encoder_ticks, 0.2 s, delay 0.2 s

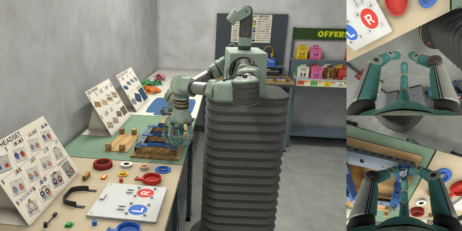R joints 59 -2 -82 98 -165 127 161, 360 105 68, 0 0 -100, 36 93 0, 26, tips 0 -21 147, 18 10 147, -18 11 147. L joints 105 87 -110 131 -125 103 -78, 315 411 187, 0 0 -100, 0 -100 0, 21, tips 0 19 146, 16 -9 147, -16 -9 147. Torso joints 433. Base. Camera 276 1729 702, 5 -96 -29, -100 -6 1
2723,2024,1112,3164,171,3496,3876,26,0,-21,147,18,10,147,-18,11,147,3240,3032,797,3536,624,3223,1160,21,0,19,146,16,-9,147,-16,-9,147,433,0,0,2048

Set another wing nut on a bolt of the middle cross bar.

2789,2090,1108,3249,254,3490,3750,30,0,-23,147,20,11,147,-20,12,147,3240,3031,798,3536,624,3224,1161,21,0,19,147,16,-9,147,-16,-9,147,433,0,0,2048
